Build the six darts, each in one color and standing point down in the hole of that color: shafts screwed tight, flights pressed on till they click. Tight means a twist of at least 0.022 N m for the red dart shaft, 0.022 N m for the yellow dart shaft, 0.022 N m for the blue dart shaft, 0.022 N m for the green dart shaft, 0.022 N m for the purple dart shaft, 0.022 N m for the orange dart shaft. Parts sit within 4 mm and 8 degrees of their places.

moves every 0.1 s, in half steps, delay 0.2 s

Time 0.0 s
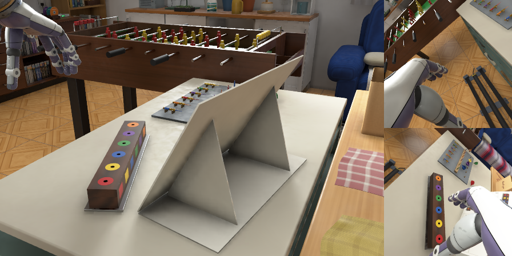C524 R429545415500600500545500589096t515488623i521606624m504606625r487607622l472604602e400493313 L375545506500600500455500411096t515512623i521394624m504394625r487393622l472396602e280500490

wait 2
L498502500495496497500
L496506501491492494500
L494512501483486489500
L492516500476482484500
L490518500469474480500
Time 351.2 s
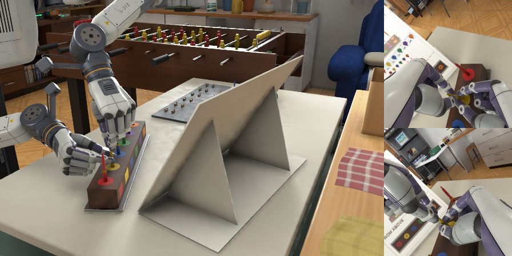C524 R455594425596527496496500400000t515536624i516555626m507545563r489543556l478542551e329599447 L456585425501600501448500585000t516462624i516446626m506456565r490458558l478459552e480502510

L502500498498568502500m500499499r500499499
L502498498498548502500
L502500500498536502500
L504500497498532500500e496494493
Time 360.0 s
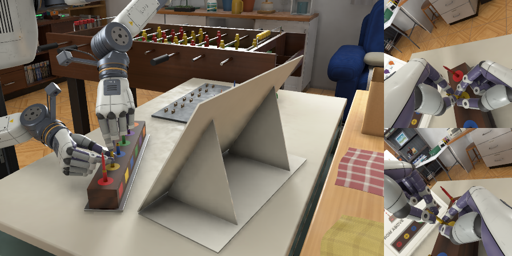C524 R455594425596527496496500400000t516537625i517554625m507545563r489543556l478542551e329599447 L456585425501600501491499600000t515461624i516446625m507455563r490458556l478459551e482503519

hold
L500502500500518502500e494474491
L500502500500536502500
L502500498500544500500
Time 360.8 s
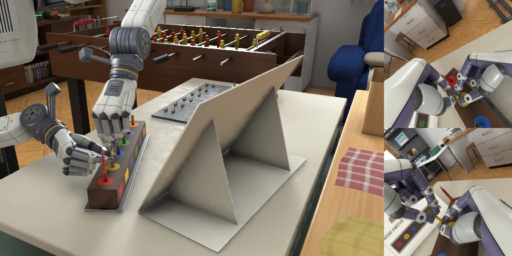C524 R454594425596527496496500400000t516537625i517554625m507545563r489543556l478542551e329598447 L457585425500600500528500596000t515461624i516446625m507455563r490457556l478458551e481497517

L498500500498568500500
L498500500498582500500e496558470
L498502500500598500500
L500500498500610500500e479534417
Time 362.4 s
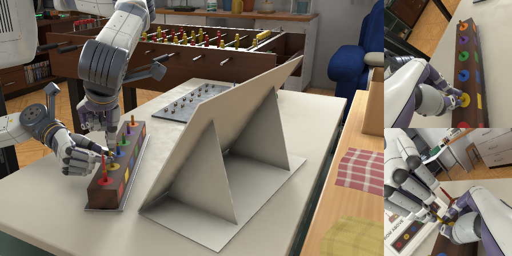C524 R454594425596527496496500400000t516537625i517555625m507545563r489543556l478542551e329599447 L456585425499600500541500409000t516461624i517447625m507455563r490457556l478458551e465518478

Lt502491497i501506498
Lt502494498i501503499m500500502r500501502l500501501
Lt501501499i500496500m500503504r500503503l501502505
Lt499506500i498490501m500501507r500501506
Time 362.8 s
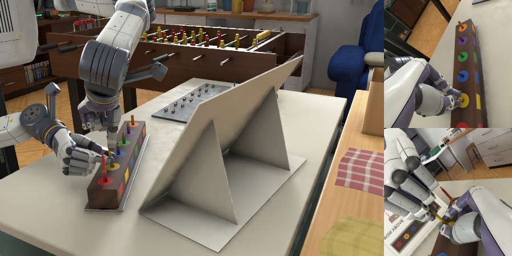C524 R454594425596527496496500400000t516537624i517555626m507545563r489543556l478542551e329598447 L456585425499600500540501409000t515460624i517450624m507455563r490457556l478458551e465518478

Lt499508501i498490501m500502508r500502508l501502507
Lt499507501i498491501m500500505
L502502500500498498500i499496501r500501505l500501504
L502502500500466498500t500501500i500499500m499500502r500500502e509500514
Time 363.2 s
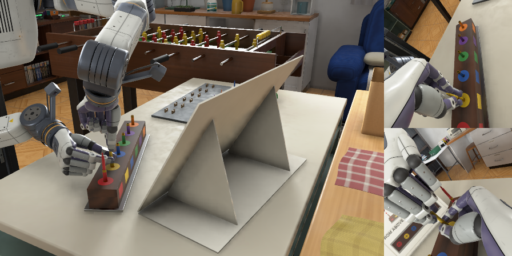C524 R454594425596527496496500400000t516537624i517555626m507545563r489543556l478542551e329598447 L456585425499600500540501408001t515465624i516441625m507457571r490459563l479461557e465518478

L500500500500426500500m499500502
L502500500498402500500i500501500e537510552
L502500502498394500500m500499501
L502500502500392500500m500499501e547504580
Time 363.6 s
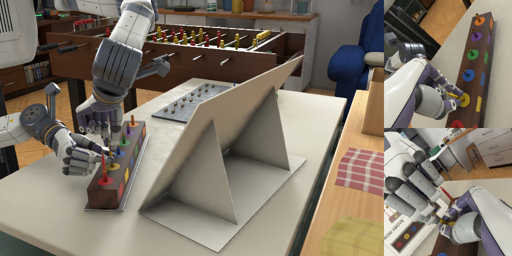C524 R454594425596527496496500400000t516537624i517555626m507545563r489543556l478542551e329598447 L456585425500600500568500426004t515468624i516439625m506458573r490460566l478461560e467519480

L502500500500394502500
L502500500498396500500e542496593
L502500500498394500500
L502498500498392500500e532482597
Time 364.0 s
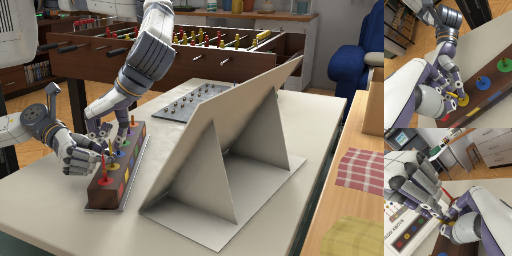C524 R454594425596527496496500400000t516537624i517555626m507545563r489543556l478542551e329598447 L456585425500600501600500492005t515467624i515439626m506457574r490460566l478461560e476520495

L500500500498394500500
L500498500498402500500e519458572
L498498500498414500500
L500498500498424500500e501432524
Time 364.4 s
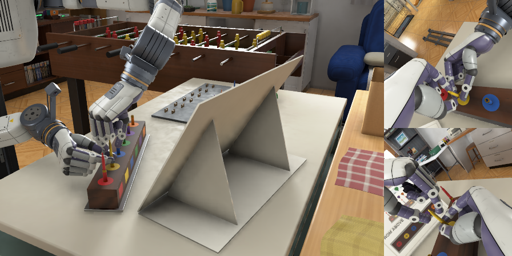C524 R455594425596527496496500400000t516537624i517555626m507545563r489543556l478542551e329598447 L457585425501600501583499555005t515467624i515439626m506457574r490460566l478461560e482517513

L500500500498438500500e494422501
L500500500498450500500
L498500500500458500500
L498500502500460500500
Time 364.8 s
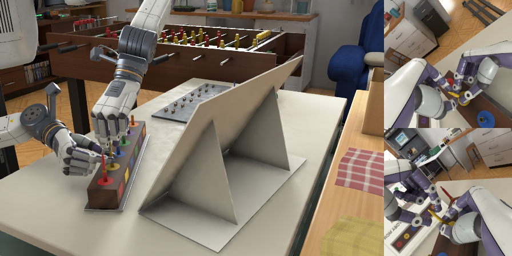C524 R455594425596527496496500400000t516537624i517555626m507545563r489543556l478542551e329599447 L457585425500600500538500592005t515467624i515439626m506457574r490460566l478461560e483504519

L498500502500460502500e492474491
L498500502502450502500e512540520
L500502502502440500500e524588536
L506498499498436498500e517588525
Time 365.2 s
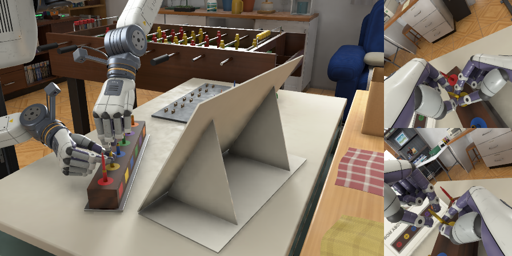C524 R454594425596527496496500400000t516537624i517555626m507545563r489543556l478542551e329598447 L456585425499600500510500599005t515467624i515439626m506457574r490460566l478461560e480492515

L504498497498454498500
hold
L500500498500494500500
hold
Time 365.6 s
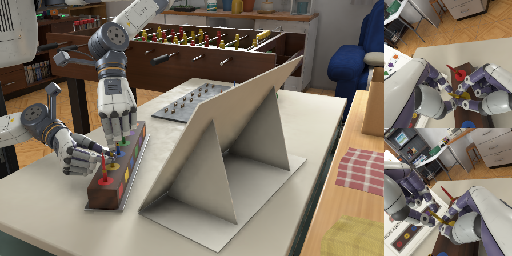C524 R455594425596527496496500400000t516537624i517555626m507545563r489543556l478542551e329598447 L457585425500600500473500596005t515467624i515439626m506457574r490460566l478461560e483507520

L500500502500500500500
hold
hold
R502500500 L498500498
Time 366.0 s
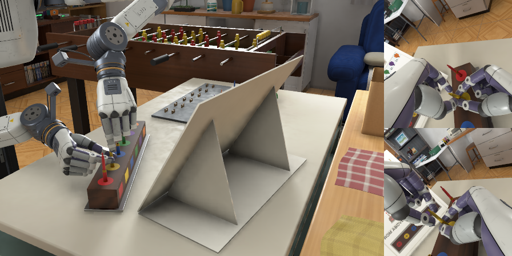C524 R455594425596527496496500400000t516537624i517555626m507545563r489543556l478542551e329598447 L457585425500600500473500596005t515467624i515439626m506457574r490460566l478461560e483507520

hold
Rt502512496i501489496
hold
hold
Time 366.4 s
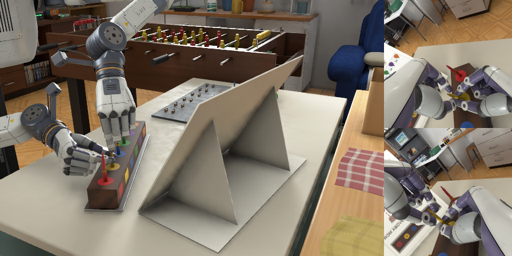C524 R455594425596527496496500400000t516537624i517555626m507545563r489543556l478542551e329598447 L456585425500600500473500596005t515467624i515439626m506457574r490460566l478461560e483507520

Lt500496500i501505500
hold
Lt500496500i501506500
Lt500496500i501506500
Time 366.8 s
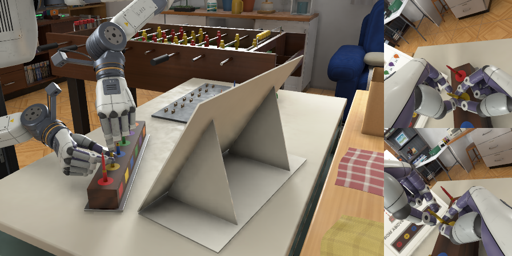C524 R455594425596527496496500400000t516537624i517555626m507545563r489543556l478542551e329598447 L456585425500600500473500596002t515466624i516441626m506457574r490460566l478461560e483507520

Lt500496500i501506499
Lt500498500i500501499
Lt500496499i500506498l500500499
Lt501492497i501510497m500500497r500500497l501500498
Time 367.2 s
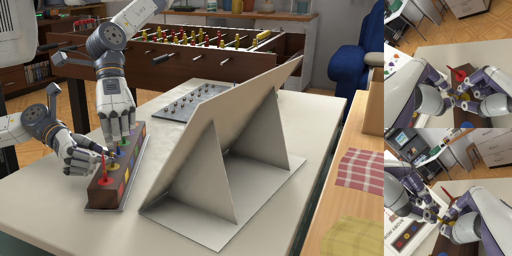C524 R455594425596527496496500400000t516537624i517555626m507545563r489543556l478542551e329598447 L456585425500600500473500596000t515463625i517446626m506457574r490460566l478461560e483507520

Lt501489496i502514495l501500497
Lm500500497r500500497
Lt501488496i502514495m500500497r500500497l501499497
Lm500500497r500500497
